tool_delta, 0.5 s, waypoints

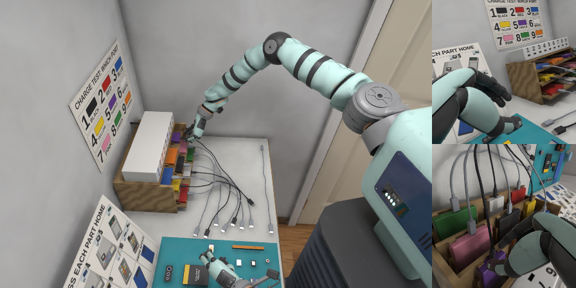R -115 729 766, -73 64 22, 1 34 -94, 11, tips 12 22 105, 12 56 105, 6 36 62. L 1 733 297, -16 69 70, 84 47 -26, 26, tips 13 -20 104, 18 -58 105, 4 -58 105. Base. Camera 875, 0 71 70, 100 0 0

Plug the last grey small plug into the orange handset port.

R515496460509501512501t500500500i500500500m500500500 L500500500500500500501t500500500i500500500m500500500 B500500500
